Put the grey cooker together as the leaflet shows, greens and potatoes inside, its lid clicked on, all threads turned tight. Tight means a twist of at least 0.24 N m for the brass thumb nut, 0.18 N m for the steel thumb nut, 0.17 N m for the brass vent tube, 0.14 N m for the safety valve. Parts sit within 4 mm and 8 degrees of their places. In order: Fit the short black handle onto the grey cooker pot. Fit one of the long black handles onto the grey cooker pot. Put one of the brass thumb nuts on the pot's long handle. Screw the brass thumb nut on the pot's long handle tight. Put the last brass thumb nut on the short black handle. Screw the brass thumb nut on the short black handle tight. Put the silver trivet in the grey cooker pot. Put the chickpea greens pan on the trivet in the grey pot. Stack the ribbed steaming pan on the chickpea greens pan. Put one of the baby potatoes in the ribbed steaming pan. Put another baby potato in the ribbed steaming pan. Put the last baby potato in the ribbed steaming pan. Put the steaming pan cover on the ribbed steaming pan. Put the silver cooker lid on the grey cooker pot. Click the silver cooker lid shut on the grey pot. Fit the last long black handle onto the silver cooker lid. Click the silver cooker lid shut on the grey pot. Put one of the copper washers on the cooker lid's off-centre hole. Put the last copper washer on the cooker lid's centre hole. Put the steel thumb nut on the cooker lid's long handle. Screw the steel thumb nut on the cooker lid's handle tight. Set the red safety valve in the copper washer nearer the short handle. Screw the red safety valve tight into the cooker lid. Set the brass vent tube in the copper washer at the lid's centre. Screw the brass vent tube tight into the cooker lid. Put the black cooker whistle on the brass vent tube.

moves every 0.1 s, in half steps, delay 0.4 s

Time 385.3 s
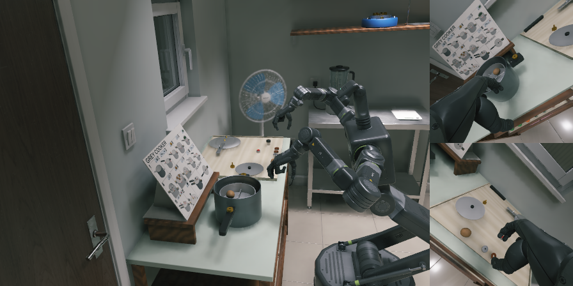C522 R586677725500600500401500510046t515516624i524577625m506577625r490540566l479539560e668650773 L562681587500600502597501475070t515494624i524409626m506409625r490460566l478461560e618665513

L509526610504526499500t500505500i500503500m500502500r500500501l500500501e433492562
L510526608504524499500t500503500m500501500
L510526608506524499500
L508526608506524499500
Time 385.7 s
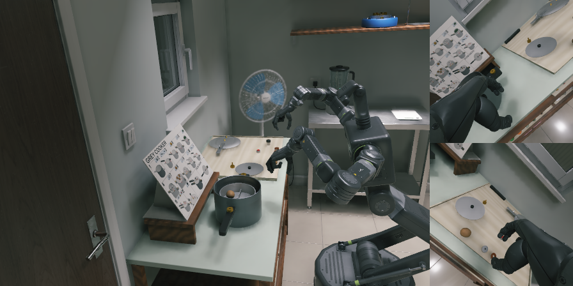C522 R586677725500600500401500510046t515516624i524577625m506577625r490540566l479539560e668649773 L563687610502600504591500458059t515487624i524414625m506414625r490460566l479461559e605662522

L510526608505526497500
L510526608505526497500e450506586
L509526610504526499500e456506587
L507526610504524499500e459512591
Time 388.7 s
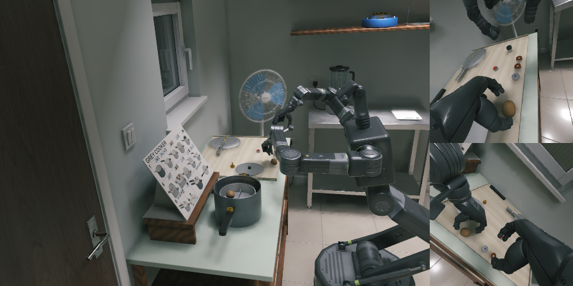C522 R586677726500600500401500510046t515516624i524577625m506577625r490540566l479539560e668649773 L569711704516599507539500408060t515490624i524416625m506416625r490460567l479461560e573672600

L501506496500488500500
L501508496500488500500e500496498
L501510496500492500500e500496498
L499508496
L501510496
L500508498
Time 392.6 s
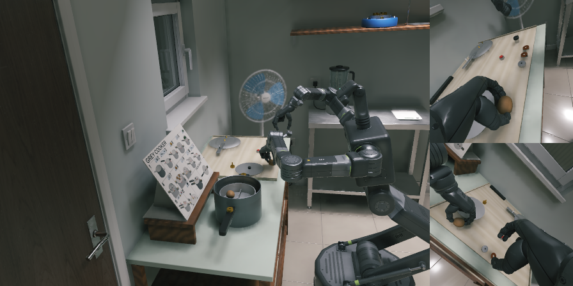C522 R586677726500600500401500510046t515516624i524577625m506577625r490540566l479539560e668649773 L563714690515599508546500411036t515480624i524428626m506431625r490459557l478459552e572674588

L461460400500502500500t502488498i499508498m500504499r500499499e520492428
L461460400t502491498i499506498m500503499e521494432
L459458400t502489498i499507498e522492438
L459460400498502498500t501490498i499506499e521494446
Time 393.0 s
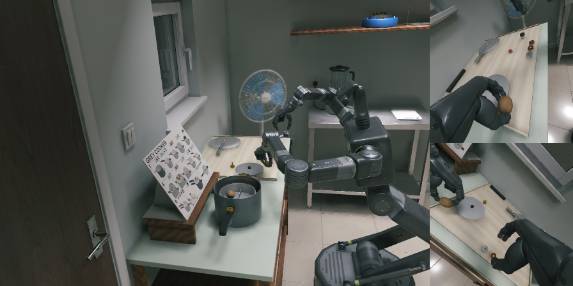C522 R586677726500600500401500510046t515516624i524577625m506577625r490540566l479539560e668650773 L555706670515599508545500411035t515479624i524428626m506431625r490458556l478459551e574671570

L461462402e523494451
L461460402500502500500i499507499e522492455
L461458400i499507499e524490457
L461460402
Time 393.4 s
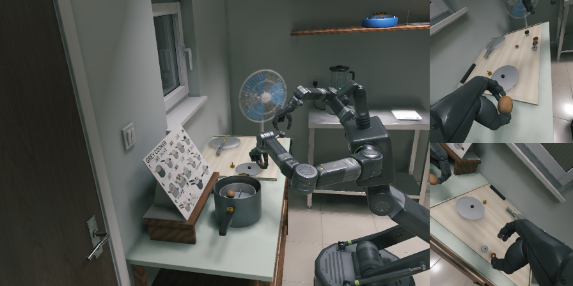C522 R586677726500600500401500510046t515516624i524577625m506577625r490540566l479539560e668649773 L547698649515599508544500410035t516480624i524428625m506431625r490457556l478459551e579669555

L461460400
L461460402498502500500
L461460402
L461460402
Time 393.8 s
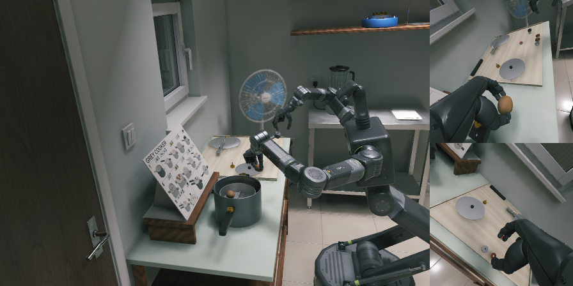C522 R586677726500600500401500510046t515516624i524577625m506577625r490540566l479539560e668650773 L538690629516598508543500410036t515479624i524428625m506431625r490457556l478459551e584668545

L463460402500502500500e507480495
L464464406e500474502
L467474417
L479498445
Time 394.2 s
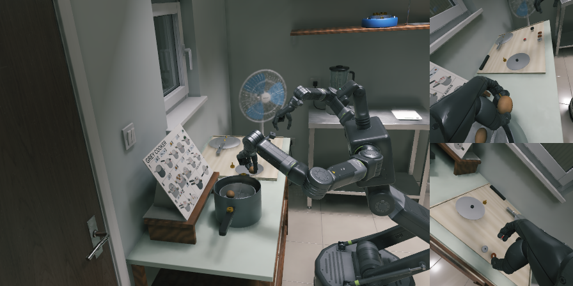C522 R586677725500600500401500510046t515516624i524577625m506577625r490540566l479539560e668650773 L530682608516598507542500409036t515479624i524428625m506431625r490457556l478459551e587666540

L491516475t501488498i499508499m500504499
L499518492t501490499i499507499m500503499
hold
hold
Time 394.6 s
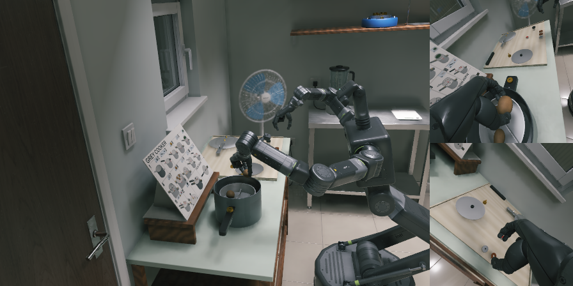C522 R586677725500600500401500510046t515516624i524577625m506577625r490540566l479539560e668650773 L523676590516598508542501409036t515479624i524428625m506431625r490457556l478459551e588662540

hold
hold
hold
hold
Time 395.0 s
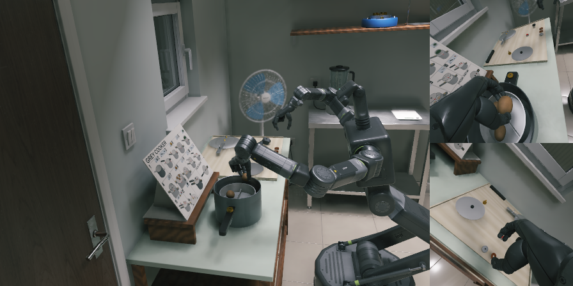C522 R586677725500600500401500510046t515516624i524577625m506577625r490540566l479539560e668650773 L522679588516598507542500409036t515480624i524428626m506431625r490457556l478459551e588664539

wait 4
L504498503
hold
hold
hold
L500510500
L498526498
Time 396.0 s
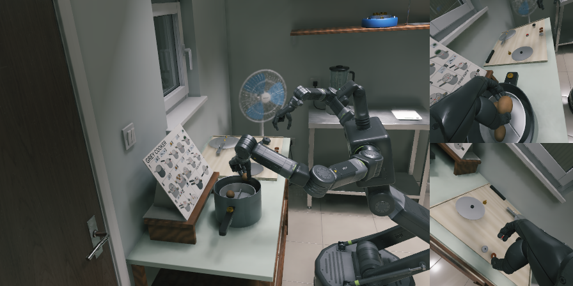C522 R586677725500600500401500510046t515516624i524577625m506577625r490540566l479539560e668650773 L522679589516598507542500409036t515480625i524428626m506431625r490457556l478459551e588664539

L500544498
L502556498
L502562500
L502562500
L502550500
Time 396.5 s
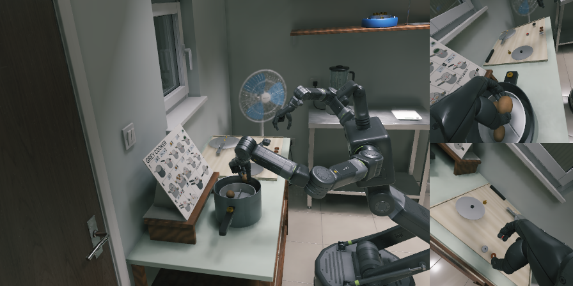C522 R586677725500600500401500510046t515516624i524577625m506577625r490540566l479539560e668650773 L522682588516598507542500409036t515480625i524428626m506431625r490457556l478459551e588665539

L502536500e505510495
L502524500
L504518501
L502516500
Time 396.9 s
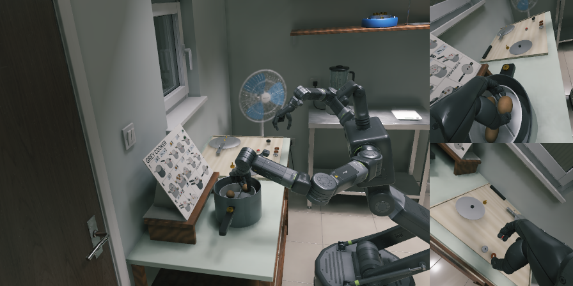C522 R586677725500600500401500510046t515516624i524577625m506577625r490540566l479539560e668650773 L522695588516598507542500409036t515480625i524428626m506431625r490457556l478459551e590671536

L500512500
hold
hold
Lt501489498
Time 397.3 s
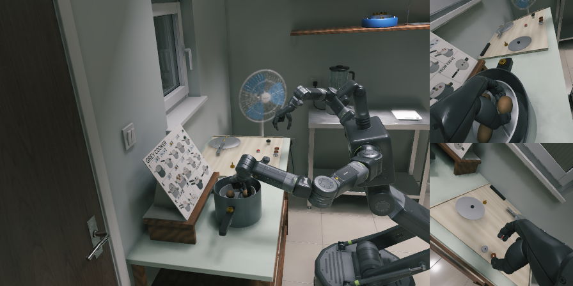C522 R586677725500600500401500510046t515516624i524577625m506577625r490540566l479539560e668649773 L522701588516598507542500409036t515480625i524428626m506431625r490457556l478459551e591673535

Lt501487497i499508498m500504499
Lt501486497i499509498m500505499
hold
hold
hold
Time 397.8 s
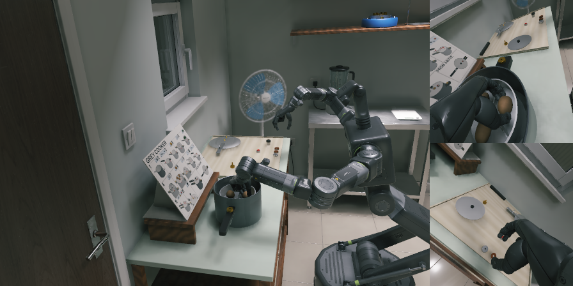C522 R586677725500600500401500510046t515516624i524577625m506577625r490540566l479539560e668649773 L522703588516598507542500409035t515479624i524428626m506431624r490457556l478459551e591674535

hold
Lt500493499i499504499m500502499
Lt500499500i500501500m500501500
Lt500501500i500499500m500499500
Lt500501500i500498500m500498500
Lt500502500i500498500m500497500
Lt500503500i500497500m500497500
hold
Lt500501500i500499500m500497500r500501502l500501501
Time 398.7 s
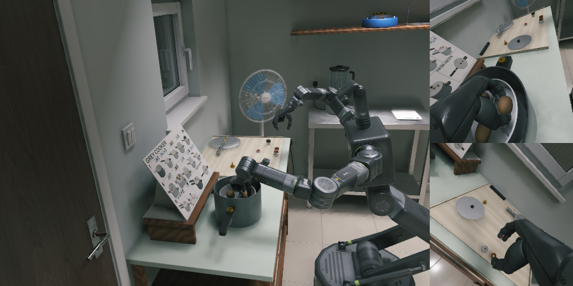C522 R586677725500600500401500510046t515516624i524577625m506577625r490540566l479539560e668649773 L522703588516598507542500409037t515481624i524427626m506431625r490457556l478459551e591674535

L502488500t500499500m500497500r500502506l500502505
L502470500r500501505l500501504
L503442506r500501503l501501506
L506414519500498502500i499500500r500500502
L508408542498494502500t500495500i499506500m500504501r500501505l501501504
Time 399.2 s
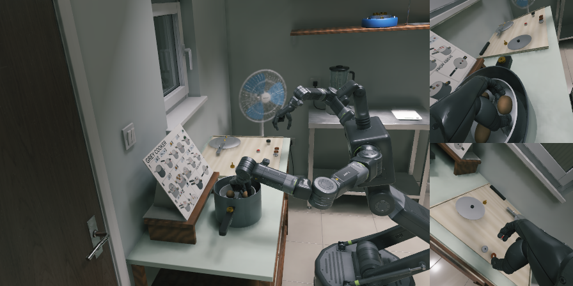C522 R586677725500600500401500510046t515516624i524577625m506577625r490540566l479539560e668649773 L522703588516598507542500409044t515484624i524424626m507427625r490457556l478459551e591674535

L510420572497490504500e484462526
L513442597497486504500t500495500m500505500e482466530
L515462609497484504500t500495499m500502499e479478536
L517478615497484506500t500499500m500501500e476482541
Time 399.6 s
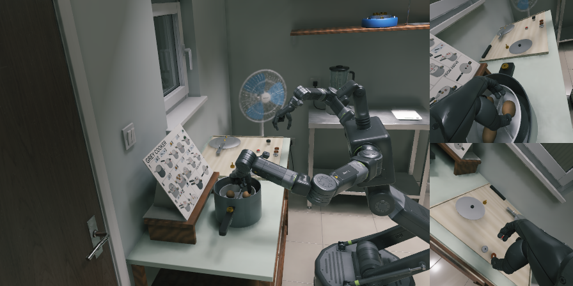C522 R586677725500600500401500510046t515516624i524577625m506577625r490540566l479539560e668649773 L522693590515599508542500409044t515483624i524424626m507424625r490459562l479461557e590670536

L516486617499484506500e476482545
L517494615497484506500e475482551
L517504615497484506500e474484557
L517514615497484506500
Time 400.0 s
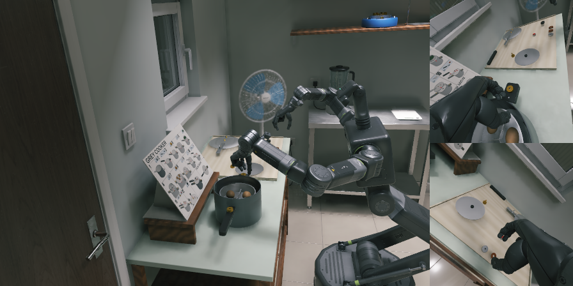C522 R586677725500600500401500510046t515516624i524577625m506577625r490540566l479539560e668650773 L524680608513599507550499413033t515477624i523430626m507429625r490460566l479461559e586664542

L517528613497482506500
L515540609497484504500
L514550605497486504500
L513558599497486504500e482506570
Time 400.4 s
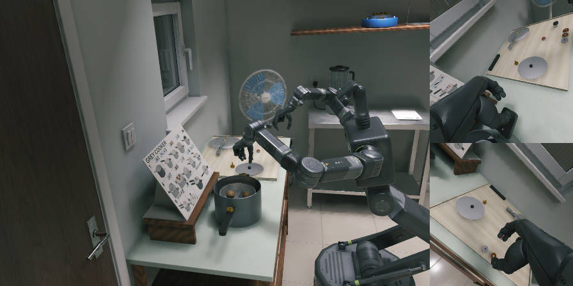C522 R586677726500600500401500510046t515516624i524577625m506577625r490540566l479539560e668650773 L526679632508600505560499420033t515477624i523430626m507429626r490460566l479461559e581660553

L513564595497486506500e486508573
L514566591497486506500e488516577
L514568593497486504500e490520585
L512570590497486504500e497522584
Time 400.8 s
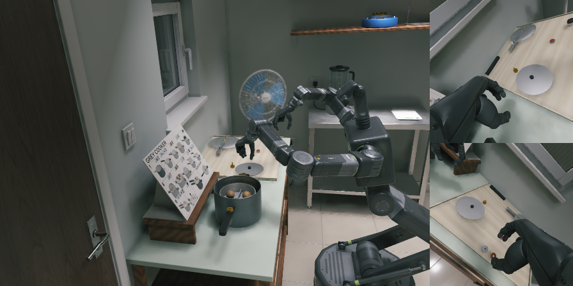C522 R586677726500600500401500510046t515516624i524577625m506577625r490540566l479539560e668650773 L529687655505600504568499427033t515477624i523430626m507429626r490460566l479461559e576660567

L510562586499488504500e500520587
L512554572499490504500
L509538550500492502500
L506520529500494502500
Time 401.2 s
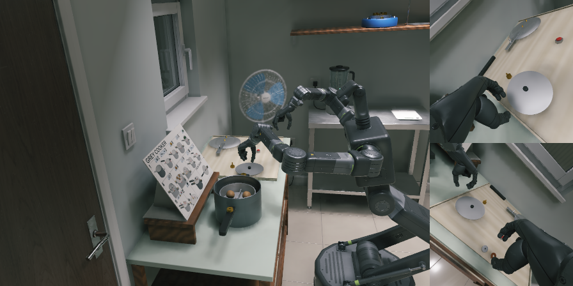C522 R586677726500600500401500510046t515516624i524577625m506577625r490540566l479539560e668650773 L531702675503600501575499434033t515477624i523430626m507429626r490460566l479461559e573662583

L503508510
hold
hold
hold
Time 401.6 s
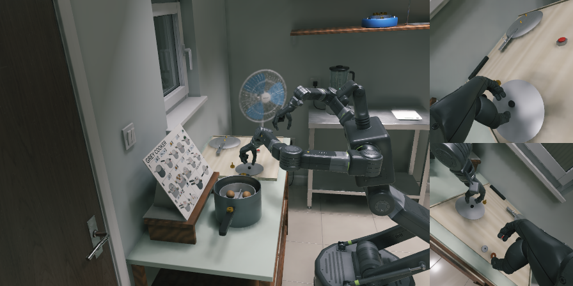C522 R586677726500600500401500510046t515516624i524577625m506577625r490540566l479539560e668650773 L533713690501600500580500440033t515477624i523430626m507429626r490460566l479461559e573666598

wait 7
L501498496
L501498494
hold
hold
hold
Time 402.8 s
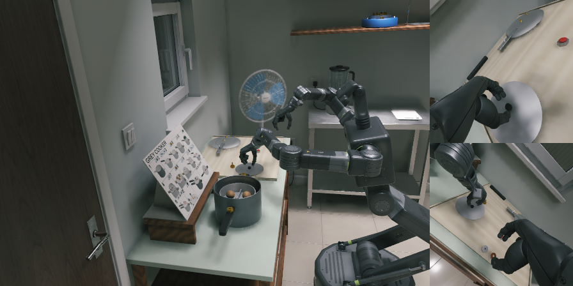C522 R586677726500600500401500510046t515516624i524577625m506577625r490540566l479539560e668649773 L533714692500600500581500441033t515477624i523430626m507429626r490460566l479461559e574667600

L502500498
L502504498
L503506496
L501508496
L501508496
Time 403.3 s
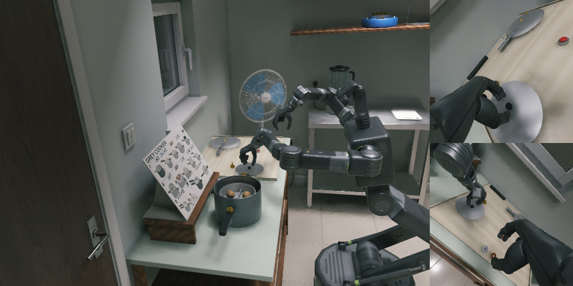C522 R586677726500600500401500510046t515516624i524577625m506577625r490540566l479539560e668649773 L533714691500600500581500441033t515477624i523430626m507429626r490460566l479461559e574667600

L502508498
L502508498
L502510498
L502510498
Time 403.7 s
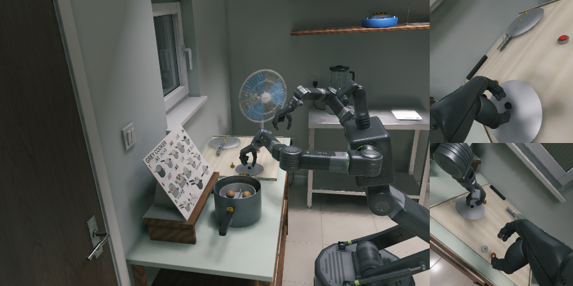C522 R586677726500600500401500510046t515516624i524577625m506577625r490540566l479539560e668649773 L533716691500600500581500441033t515477624i523430626m507429626r490460566l479461559e573668599

L500508498
L500504498
hold
L503498496
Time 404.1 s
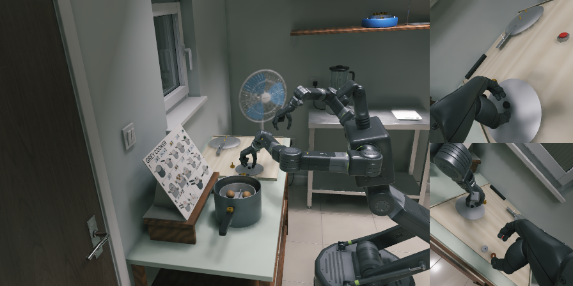C522 R586677726500600500401500510046t515516624i524577625m506577625r490540566l479539560e668649773 L533718691500600500581500441033t515477624i523430626m507429626r490460566l479461559e573669599

Lt500495500i500506500m500506500
Lt500489500i500512500m500512500
Lt500488500i500512500m500512500
Lt500493500i500506500m500506500
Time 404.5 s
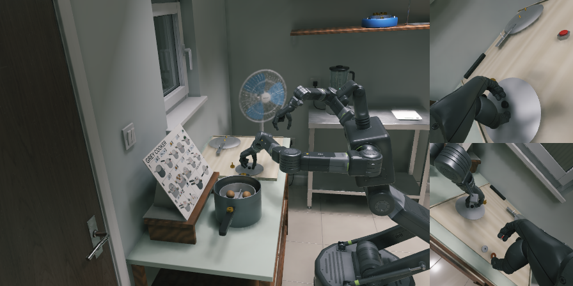C522 R586677726500600500401500510046t515516624i524577625m506577625r490540566l479539560e668649773 L533720691500600500581500441033t515477624i523430626m507429626r490460566l479461559e573670600

Lt500500499m500501499
Lt500494498i499504498m500503498r500500499
Lt501488496i499508497m499506497r500500497l500500498
Lt502483495i499509497m499508497l501500497
